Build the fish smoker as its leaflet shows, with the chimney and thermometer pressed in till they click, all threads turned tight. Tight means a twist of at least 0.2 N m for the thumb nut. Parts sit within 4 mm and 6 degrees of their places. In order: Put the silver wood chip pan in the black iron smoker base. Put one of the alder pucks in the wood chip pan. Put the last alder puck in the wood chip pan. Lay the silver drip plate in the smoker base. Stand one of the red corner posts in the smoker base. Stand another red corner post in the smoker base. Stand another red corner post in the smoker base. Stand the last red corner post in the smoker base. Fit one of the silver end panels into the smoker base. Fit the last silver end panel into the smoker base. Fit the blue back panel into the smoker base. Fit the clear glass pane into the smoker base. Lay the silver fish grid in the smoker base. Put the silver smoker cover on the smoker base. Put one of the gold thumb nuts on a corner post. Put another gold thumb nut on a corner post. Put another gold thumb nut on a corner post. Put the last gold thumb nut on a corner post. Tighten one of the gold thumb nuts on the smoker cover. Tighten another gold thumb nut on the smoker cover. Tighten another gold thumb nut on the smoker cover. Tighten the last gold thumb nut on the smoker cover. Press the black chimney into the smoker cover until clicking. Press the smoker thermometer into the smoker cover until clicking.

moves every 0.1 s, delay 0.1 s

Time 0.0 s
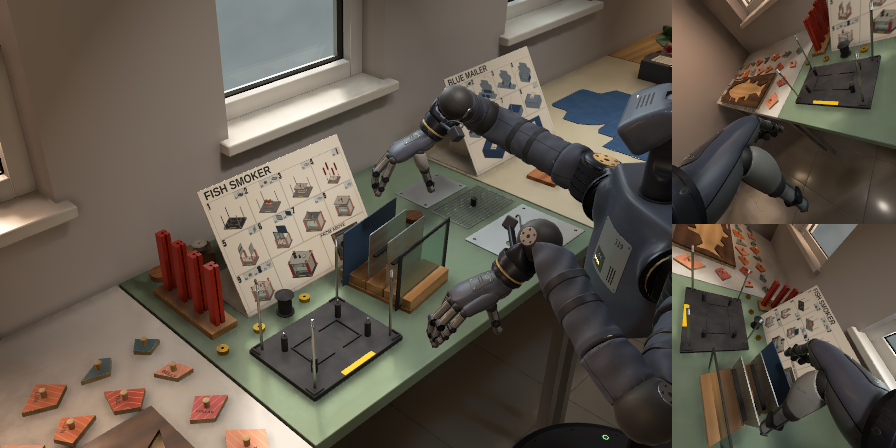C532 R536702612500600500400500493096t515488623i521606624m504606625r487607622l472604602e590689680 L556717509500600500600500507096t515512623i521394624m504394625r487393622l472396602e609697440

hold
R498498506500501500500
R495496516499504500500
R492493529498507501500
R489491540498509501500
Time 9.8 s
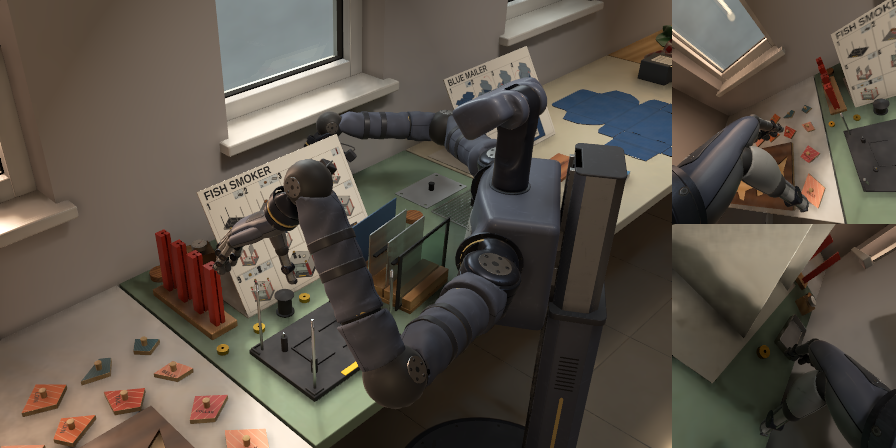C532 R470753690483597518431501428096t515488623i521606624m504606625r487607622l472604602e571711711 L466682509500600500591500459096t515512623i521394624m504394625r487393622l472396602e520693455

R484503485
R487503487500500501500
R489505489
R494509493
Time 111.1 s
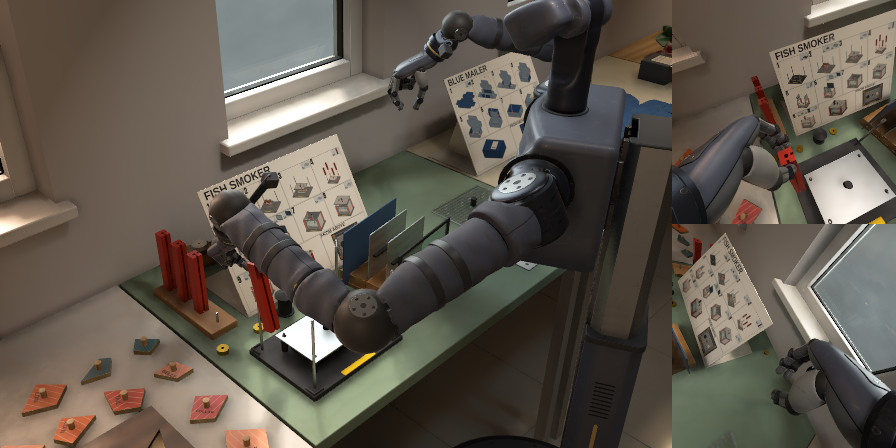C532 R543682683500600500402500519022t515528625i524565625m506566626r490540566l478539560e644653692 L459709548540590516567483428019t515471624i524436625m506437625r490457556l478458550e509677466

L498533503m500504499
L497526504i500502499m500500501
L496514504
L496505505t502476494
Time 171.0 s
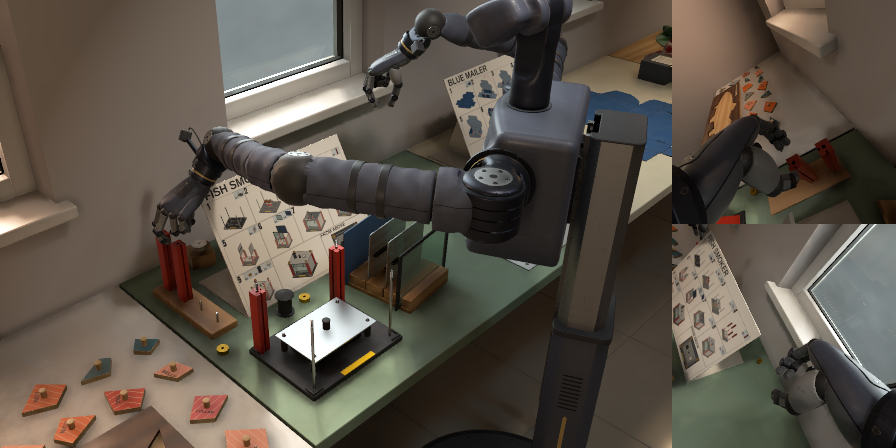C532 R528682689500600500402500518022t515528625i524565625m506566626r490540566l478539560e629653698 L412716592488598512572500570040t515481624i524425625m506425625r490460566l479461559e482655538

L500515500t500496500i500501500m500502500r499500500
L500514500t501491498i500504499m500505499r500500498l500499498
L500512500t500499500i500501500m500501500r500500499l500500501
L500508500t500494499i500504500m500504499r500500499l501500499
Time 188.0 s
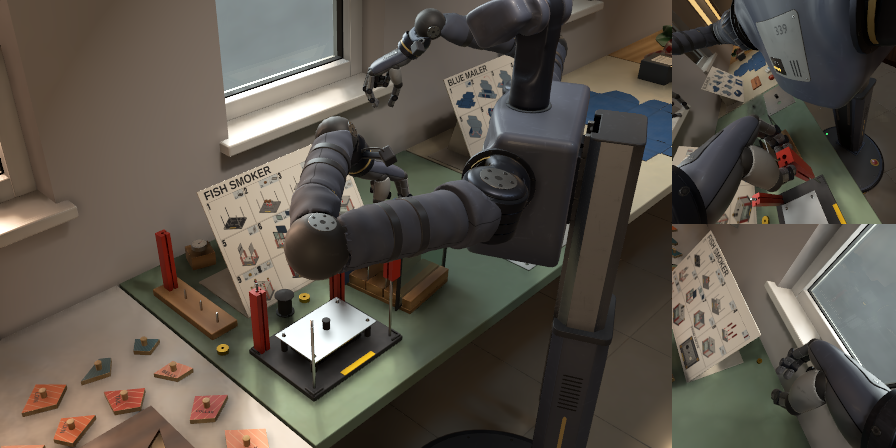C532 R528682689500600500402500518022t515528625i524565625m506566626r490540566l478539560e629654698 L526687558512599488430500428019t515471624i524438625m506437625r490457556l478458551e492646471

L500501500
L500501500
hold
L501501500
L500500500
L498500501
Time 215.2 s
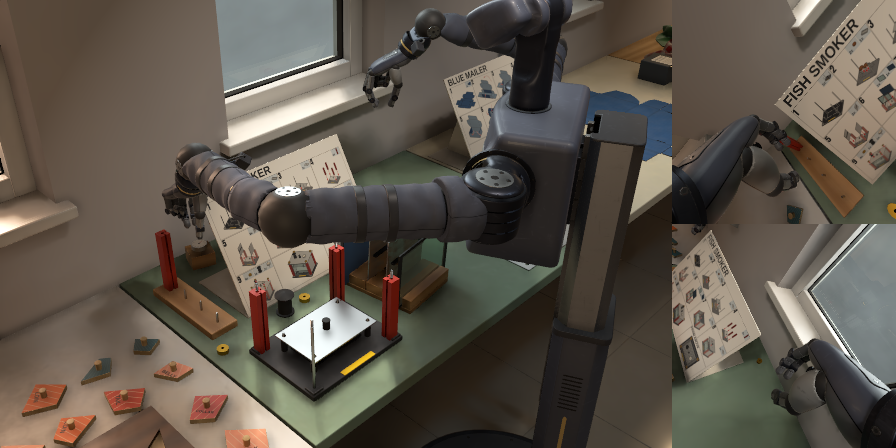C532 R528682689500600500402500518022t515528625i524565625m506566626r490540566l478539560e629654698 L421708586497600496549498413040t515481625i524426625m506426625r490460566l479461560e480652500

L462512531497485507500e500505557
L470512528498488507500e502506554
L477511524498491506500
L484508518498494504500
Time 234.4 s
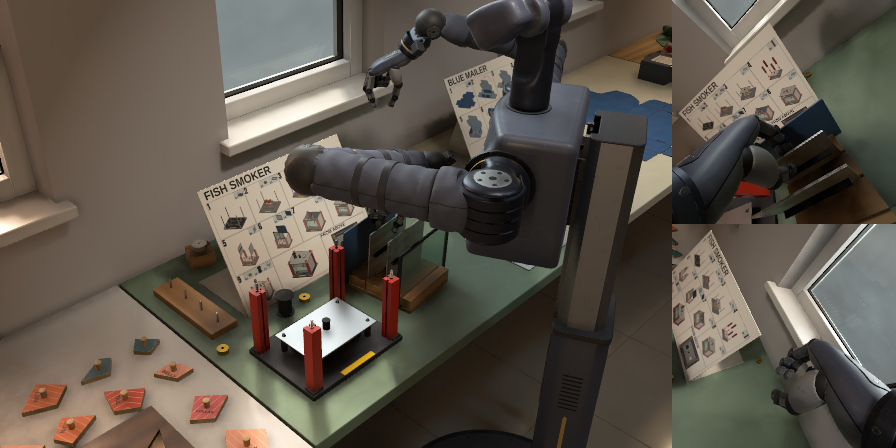C532 R528682689500600500402500518022t515528625i524565625m506566626r490540566l478539560e629654698 L528727615496600503577505437020t515470625i524436626m507436625r490460566l478461560e487657550

Li500506500m500505500
Lt500494500i500506500m500505500
Lt500494500i500506500m500505500
Lt500494500i500507500m500505500
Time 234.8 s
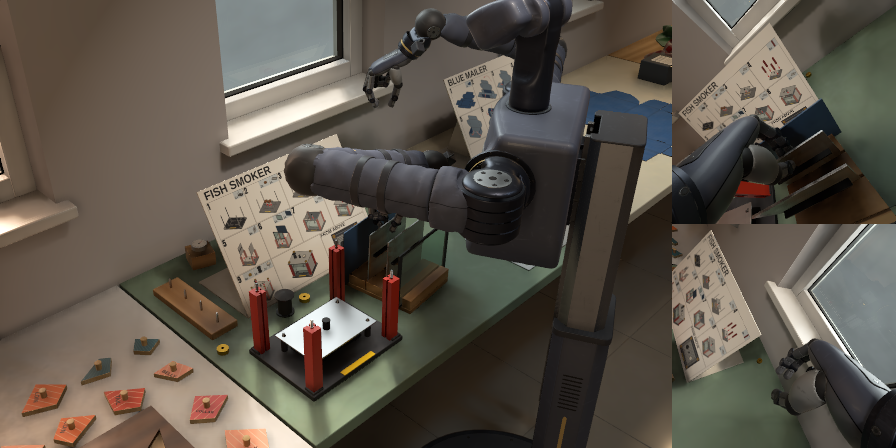C532 R528682689500600500402500518022t515528625i524565625m506566626r490540566l478539560e629654698 L528727615496600503577505437007t515464625i524443626m507441625r490460566l478461560e487657550

Lt500495499m500506499
Lt500495498i499504498m500501499
Lt501489496i498506497m499503498r500500498l501500498
Lt501482493i498508496m499505497r500500497
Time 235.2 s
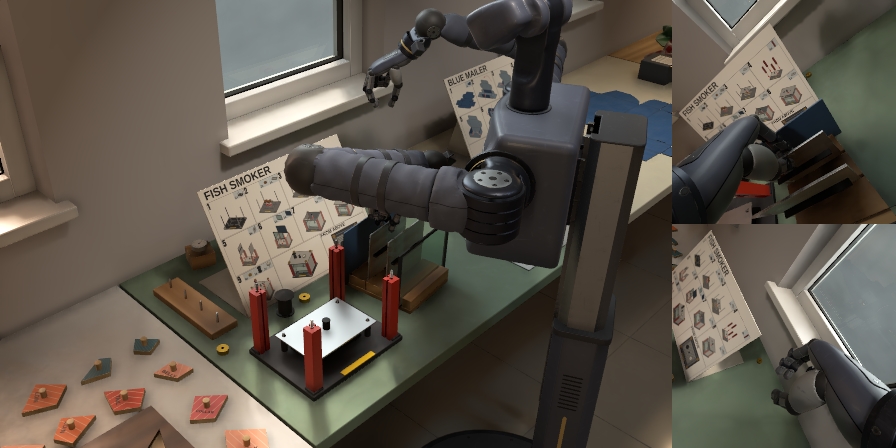C532 R528682689500600500402500518022t515528625i524565625m506566626r490540566l478539560e629654698 L528727615496600504577505437000t515461625i524447626m507446625r490460566l478461560e487657550

Lt502482493i498509496m499506497l501500497
L500498500r500500497
L500489500i497510496r500500497l501500497
L500477500r500500497
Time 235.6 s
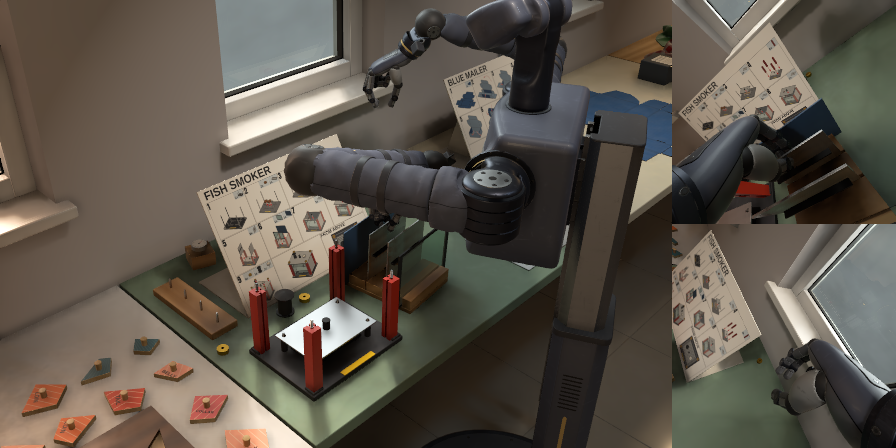C532 R528682689500600500402500518022t515528625i524565625m506566626r490540566l478539560e629654698 L528727615496600503577505437000t515459624i525446626m506446625r490460563l479461557e487657550

L499468499r500500497l500500498
L498462497500499499500r500500497l500500498e498477492
L493454491500496498500e495472484
L487448484500494498500m500507497r500499498l500499498e493471475
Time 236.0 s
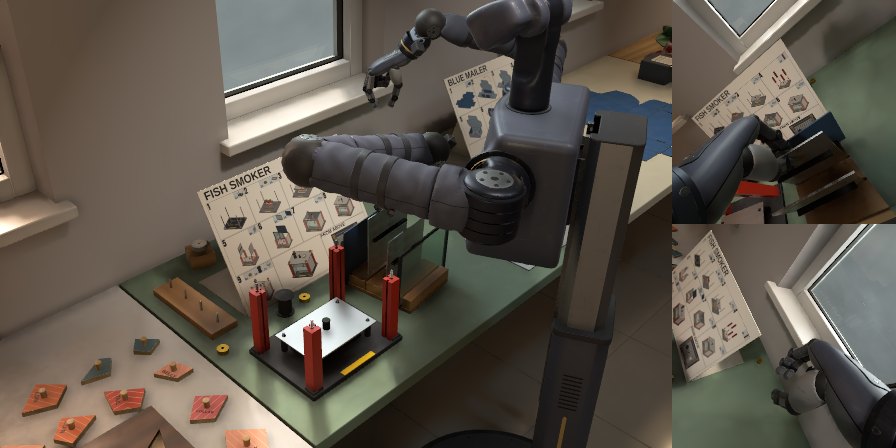C532 R528682689500600500402500518022t515528625i524565625m506566626r490540566l478539560e629654698 L528714614496600504578505437000t515459624i524447626m506446625r491460559l479461554e486650548

L480447476500491497500e491473464
L475451470499489496500e491475456
L470457467500487495500r499499499l500499499
L466463466500485495500
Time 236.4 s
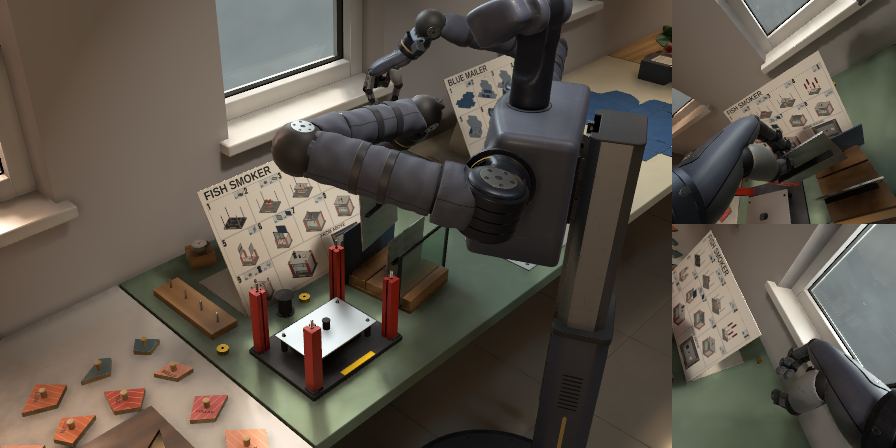C532 R528682689500600500402500518022t515528625i524565625m506566626r490540566l478539560e629654698 L520692605500600503585501447000t515459624i524447626m507446625r491460557l479460552e483638534

L460471464500483495500
L455478463501481496500r500498499l500499499
L453488463501480497500
L452497464500479497500e505502455
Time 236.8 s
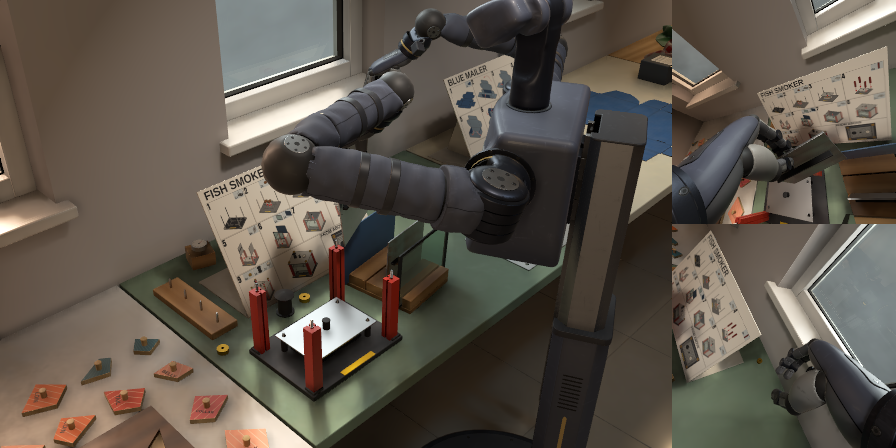C532 R528682689500600500402500518022t515528625i524565625m506566626r490540566l478539560e629654698 L503679589506600506595496470000t515459624i524447626m507446625r490458556l478459551e482636510

L453504463500477499500e509495458
L454506460499474500500e510496463
L461505456497472501500e510495470
L469503454495471502500e513483476
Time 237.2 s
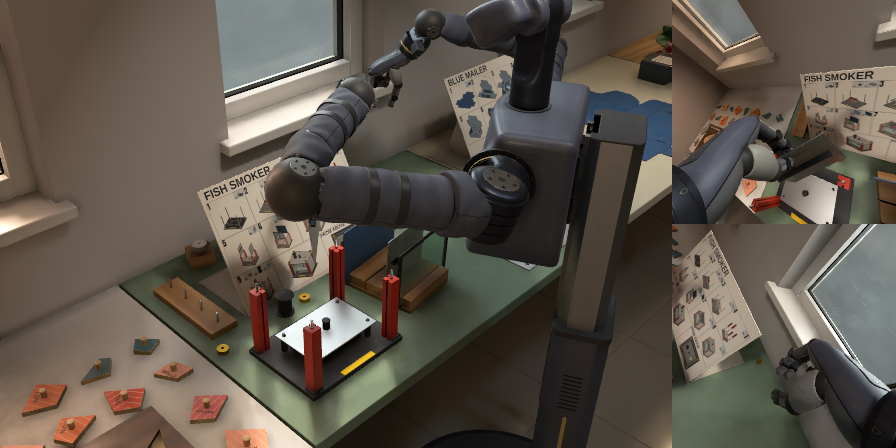C532 R528682689500600500402500518022t515528625i524565625m506566626r490540566l478539560e629654698 L483680573507599509600493505000t515459624i524447626m507446625r490457556l478458551e485636492

L478498452494471503500e517471481
L486494451492472503500e518469484
L494494455492475502500e517472488
L498498462492479501500e515476492
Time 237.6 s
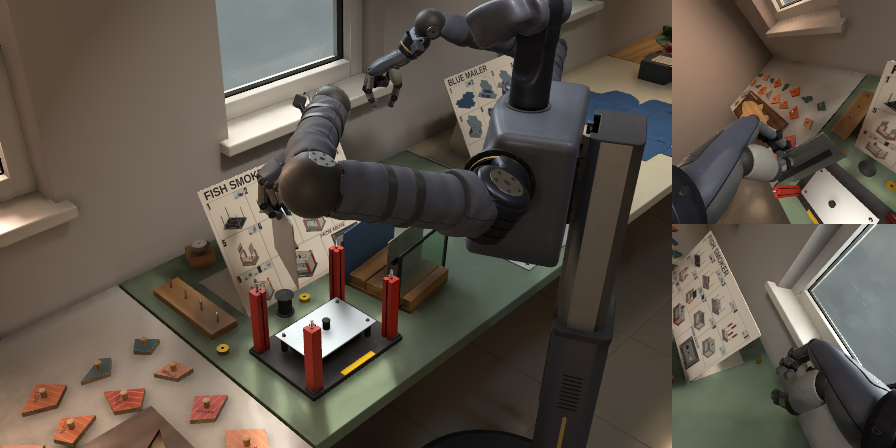C532 R528682689500600500402500518022t515528625i524565625m506566626r490540566l478539560e629654698 L472680552502600502589498546000t515459624i524447626m507446625r490457556l478458551e492626482

L499504470493484500500e511483496
L500510478495488499500e506490498
L501513487497493500500e501497500
L501513494498497500500e498501502
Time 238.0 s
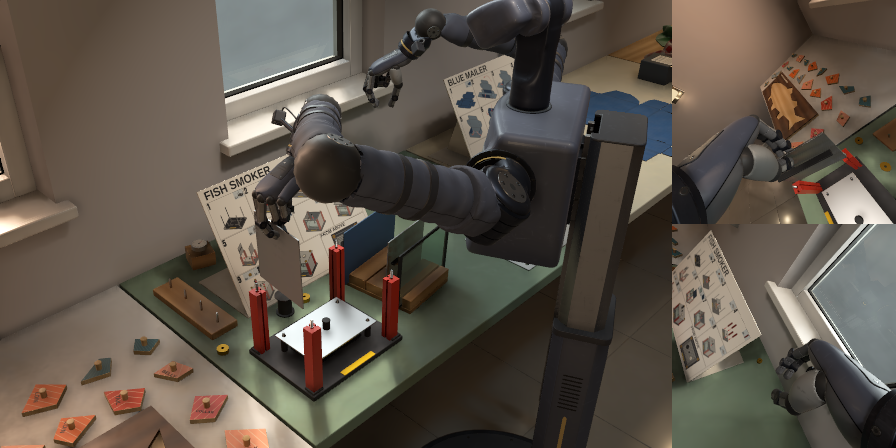C532 R528682689500600500402500518022t515528625i524565625m506566626r490540566l478539560e629654698 L471682537502600494574503567000t515459624i524447626m507446625r490457556l478458551e497619479

L501508498
hold
hold
hold
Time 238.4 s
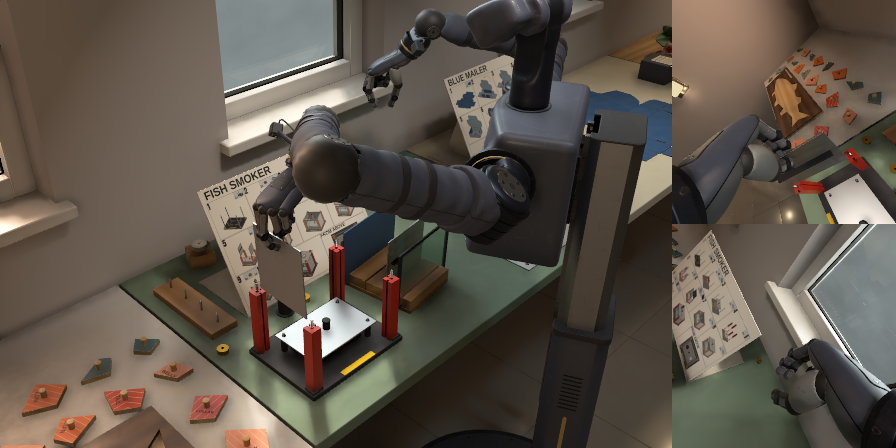C532 R528682689500600500402500518022t515528625i524565625m506566626r490540566l478539560e629654698 L471685536502600492572504569000t515459624i524447626m507446625r490457556l478458551e496620479

hold
hold
hold
L500500500
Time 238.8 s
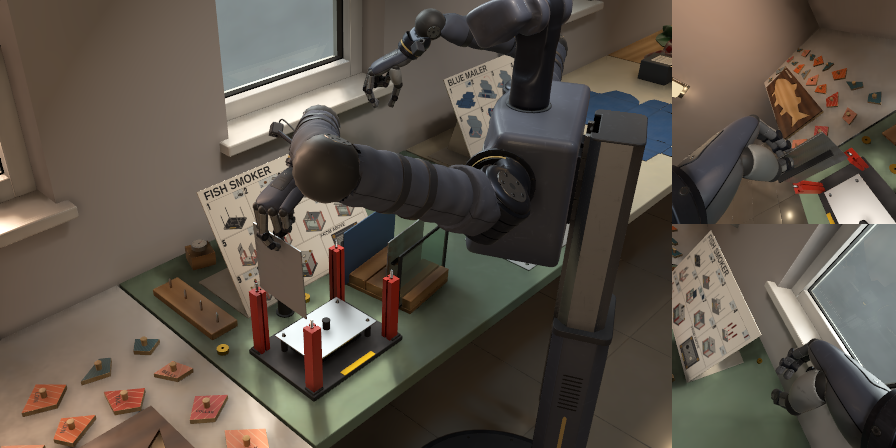C532 R528682689500600500402500518022t515528625i524565625m506566626r490540566l478539560e629654698 L472685536502600492572504569000t515459624i524447626m507446625r490457556l478458551e496620480

L500501499
L499503497
L499503497
L499503497
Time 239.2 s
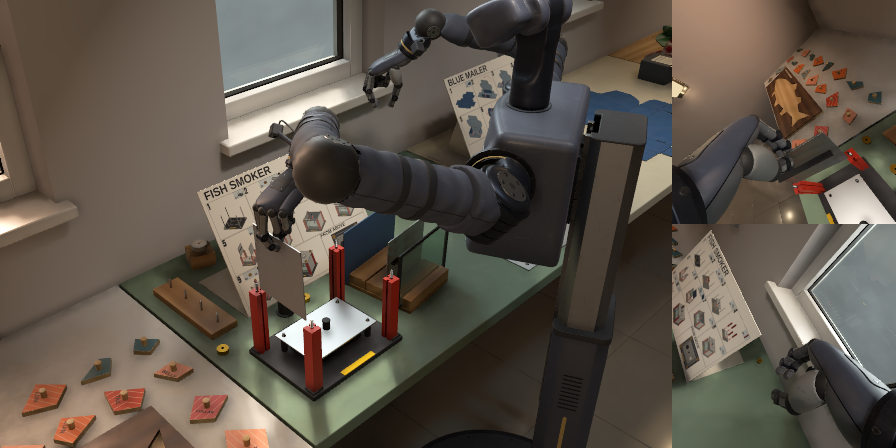C532 R528682689500600500402500518022t515528625i524565625m506566626r490540566l478539560e629654698 L471686535502600492572504569000t515459624i524447626m507446625r490457556l478458551e496620479

L500502497
L500503498
L500504499
L500504501
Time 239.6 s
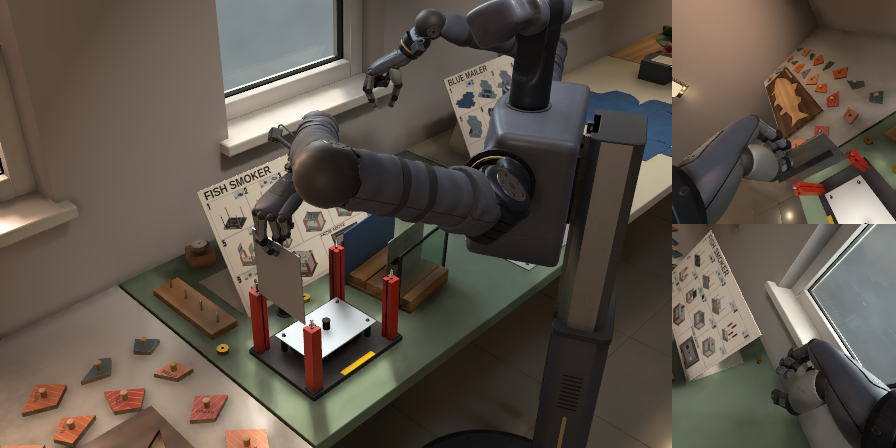C532 R528682689500600500402500518022t515528625i524565625m506566626r490540566l478539560e629654698 L471688534502600492572504569000t515459624i524447626m507446625r490457556l478458551e496621478

L500502502499499500500
L500500503499498500500
L500499503499497500500
L500500503499498500500
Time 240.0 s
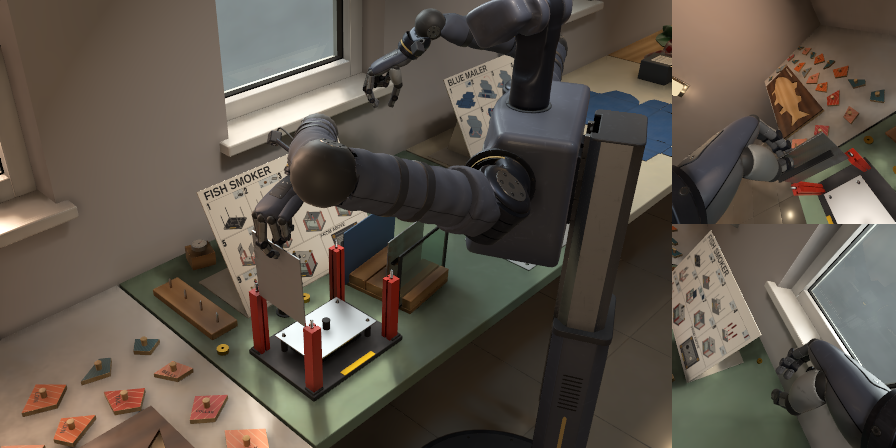C532 R528682689500600500402500518022t515528625i524565625m506566626r490540566l478539560e629654698 L471689535503600491571504570000t515459624i524447626m507446625r490457556l478458551e495621480

L500500503499498500500
L500500503499498500500t503484494m499508496
L500500504499498500500
L500499503499498499500
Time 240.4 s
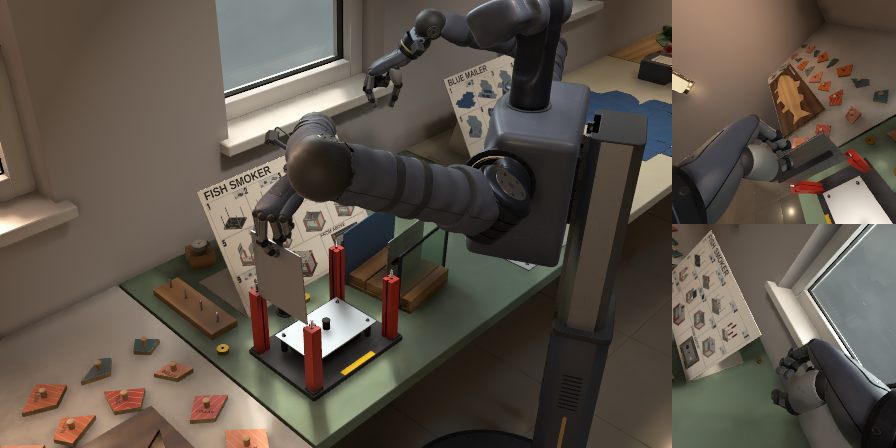C532 R528682689500600500402500518022t515528625i524565625m506566626r490540566l478539560e629654698 L471689536503599490568505573000t515459624i524447626m507446625r490457556l478458551e494621483

hold
hold
hold
hold
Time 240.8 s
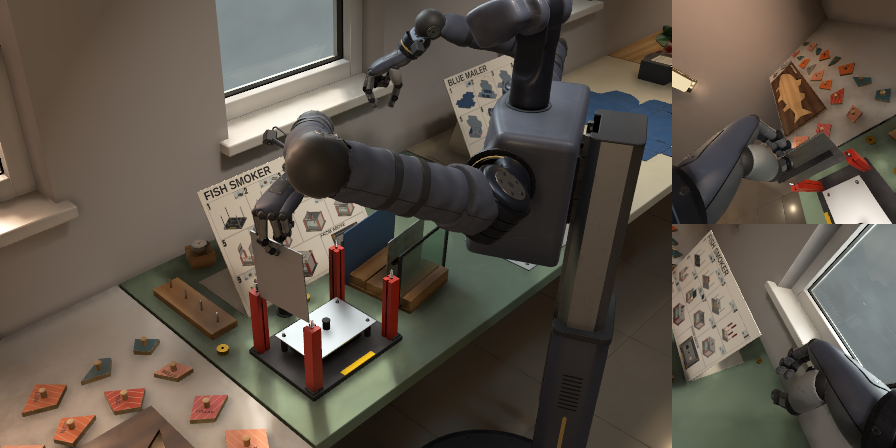C532 R528682689500600500402500518022t515528625i524565625m506566626r490540566l478539560e629654698 L471689537504599489567505574000t515459624i524447626m506446625r490457556l478458551e493621484

hold
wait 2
L501500500500500501500
L501501500
L501502499501501501500
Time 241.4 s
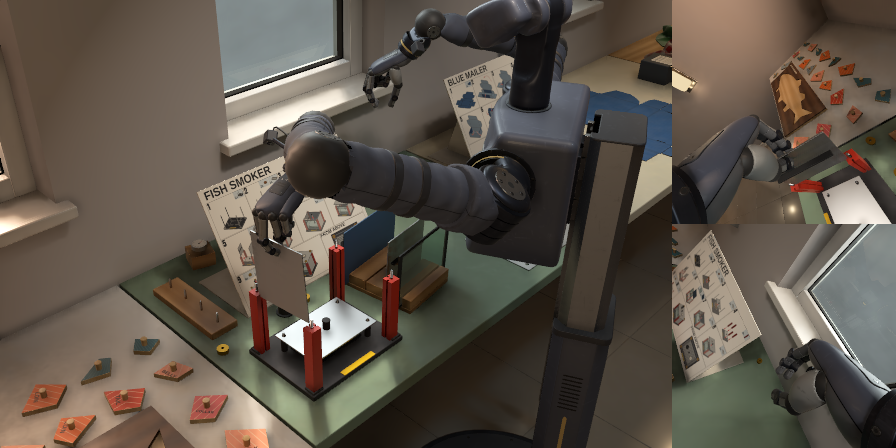C532 R528682689500600500402500518022t515528625i524565625m506566626r490540566l478539560e629654698 L471689537503599489567506574000t515459624i524447626m506446625r490457556l478458551e493621484

L501503499501501501500
L501504499501500501500
L501504499501500501500
L502504498501500501500
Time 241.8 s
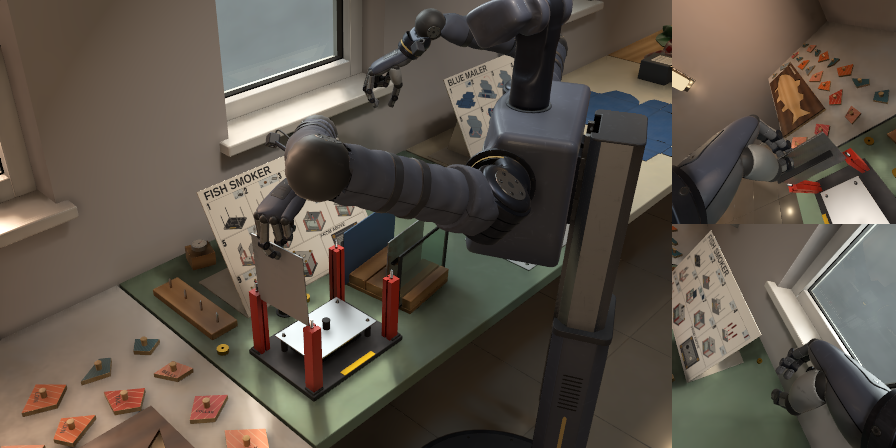C532 R528682689500600500402500518022t515528625i524565625m506566626r490540566l478539560e629654698 L471691537502600491568506573000t515459624i524447626m506446625r490457556l478458551e493621484

L503503498501500501500
L503502498501500501500
L503501498502501502500
L502501498
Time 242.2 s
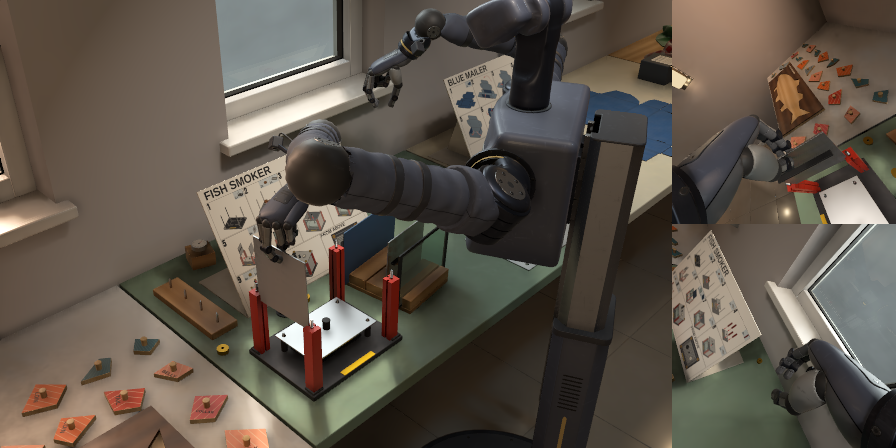C532 R528682689500600500402500518022t515528625i524565625m506566626r490540566l478539560e629654698 L472692536500600492568506573000t515459624i524447626m506446625r490457556l478458551e493622482

hold
hold
hold
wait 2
L502507499501500500500
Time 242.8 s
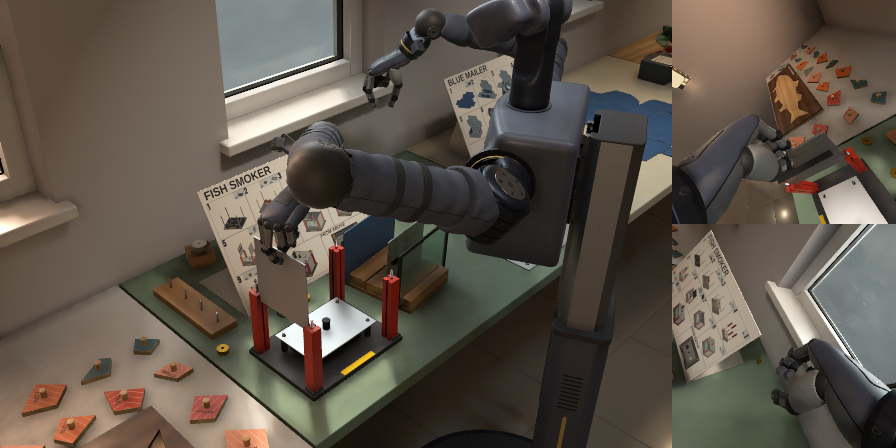C532 R528682689500600500402500518022t515528625i524565625m506566626r490540566l478539560e629654698 L472693536499600493568506573000t515459624i524447626m506446625r490457556l478458551e494623481

L502515498502500501500
L502521497e497507501
L501525498
L501531500
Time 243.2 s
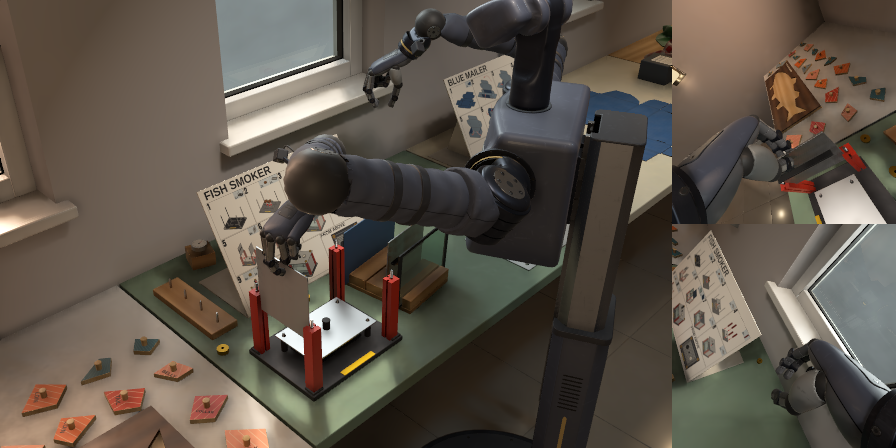C532 R528682689500600500402500518022t515528625i524565625m506566626r490540566l478539560e629654698 L473700535498600495568505573000t515459624i524447626m506446625r490457556l478458551e493625481

L500536500
L500538500
L500536499e491517510
L500530500
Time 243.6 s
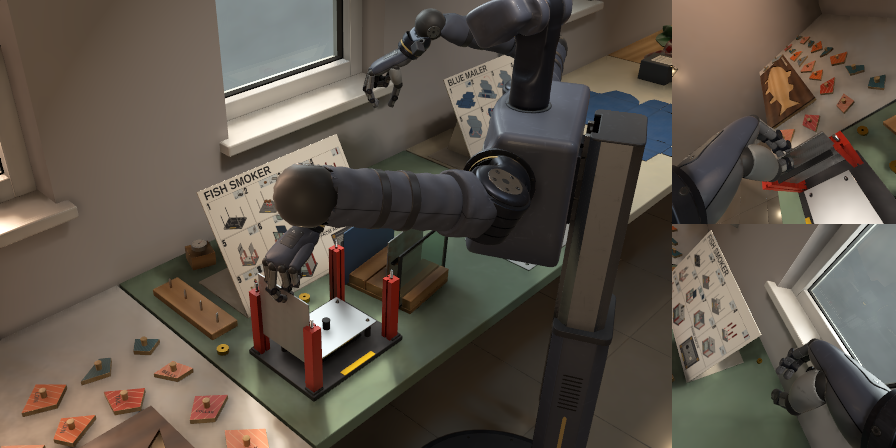C532 R528682689500600500402500518022t515528625i524565625m506566626r490540566l478539560e629654698 L473716535498600495568505573000t515459624i524447626m506446625r490457556l478458551e488633484

L501522500e494516504
L501515500e496517499
L500510499e498514498
L500505500
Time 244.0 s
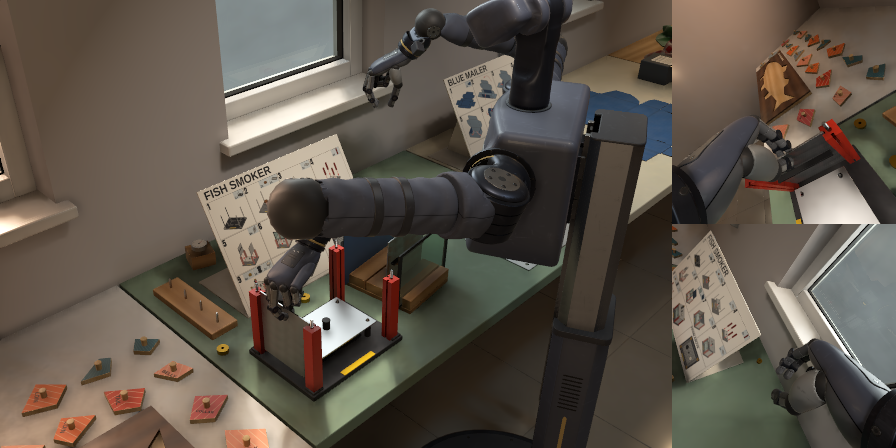C532 R528682689500600500402500518022t515528625i524565625m506566626r490540566l478539560e629653698 L473725535498600495568505573000t515459624i524447626m506446625r490457556l478458551e485640486

hold
hold
hold
hold
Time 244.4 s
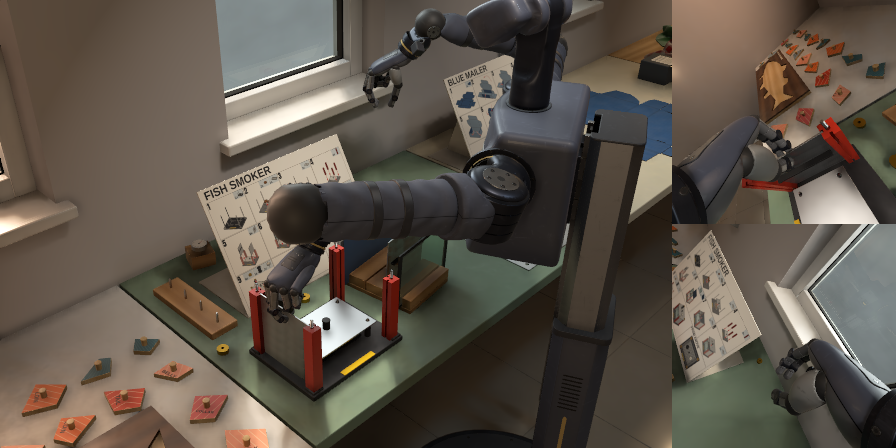C532 R528682689500600500402500518022t515528625i524565625m506566626r490540566l478539560e629653698 L473726535498600495568505573000t515459624i524447626m506446625r490457556l478458551e485642486

hold
Lt502492497i499505498m500504498
Lt500499500i500501500m500501500
Lt500501500i500498500m500498500
Lt500502500i500497500m500497500
Lt500503500i500496500m500496500
Lt500508500i500492500m500493500r500501502l500501501
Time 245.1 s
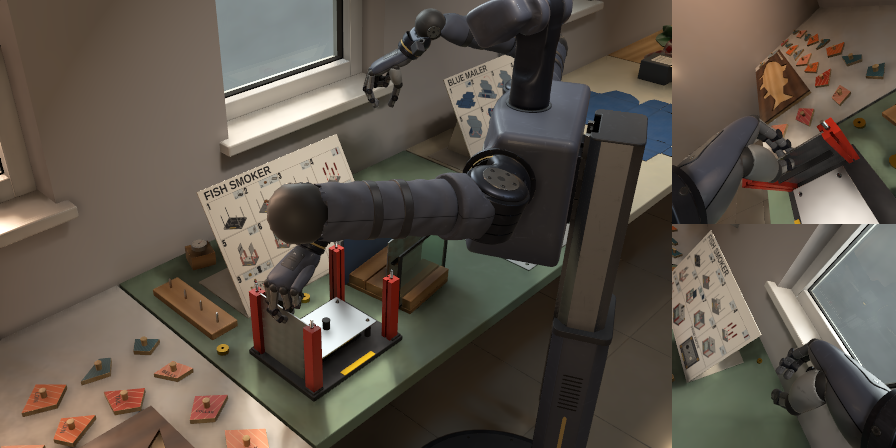C532 R528682689500600500402500518022t515528625i524565625m506566626r490540566l478539560e629653698 L473726535498600495568505573002t515462625i524445626m507444625r490457556l478458551e485642486

Lt500510500i499490500m500492500r500503503l501503503
Lr500502506l500501504
Lr500501504l500501503
Ll500501506
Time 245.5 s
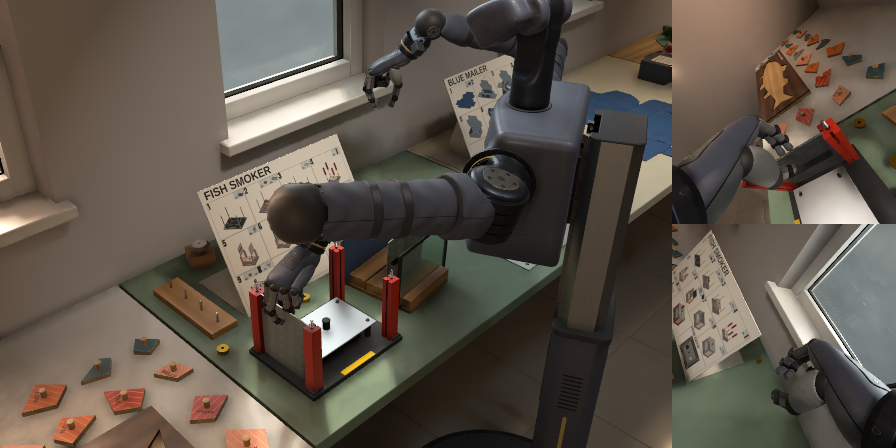C532 R528682689500600500402500518022t515528625i524565625m506566626r490540566l478539560e629653698 L473726535498600495568505573020t515471625i524435626m507436625r490460559l478460553e485642486

Lm500499500r500500502
Lr500500502
Lr500500502
Lr500500502
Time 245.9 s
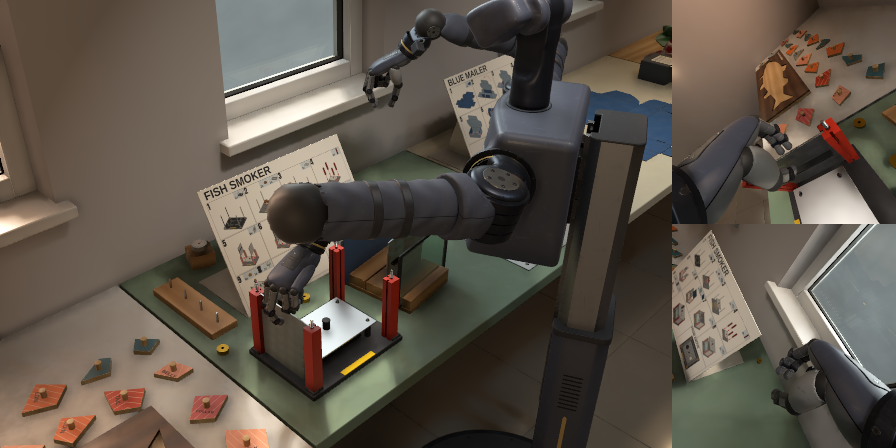C532 R528682689500600500402500518022t515528625i524565625m506566626r490540566l478539560e629653698 L473726535498600495568505573023t515472625i524434626m507434625r490460563l478461559e485642486

Lr500500502
Lr500500502
L500499500
L500497500
L500493499
L500489499
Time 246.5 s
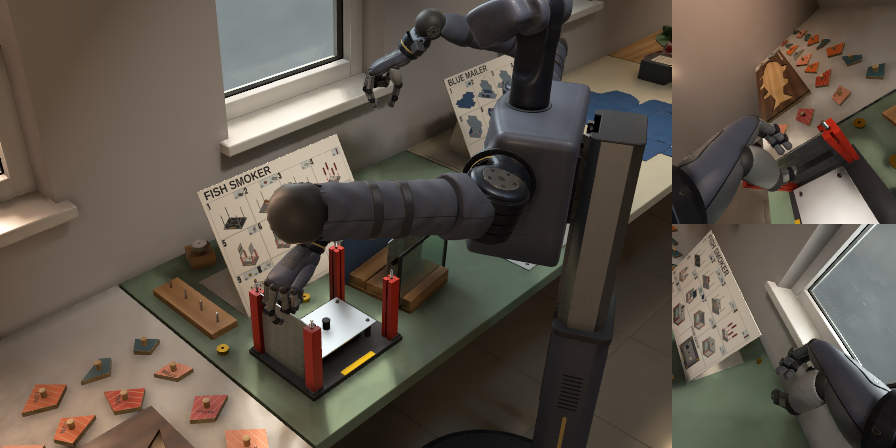C532 R528682689500600500402500518022t515528625i524565625m506566626r490540566l478539560e629653698 L473726535498600495568505573023t515472625i524434626m507434625r490460566l478461559e485641486

L500487500
L500486500
L500488500
hold
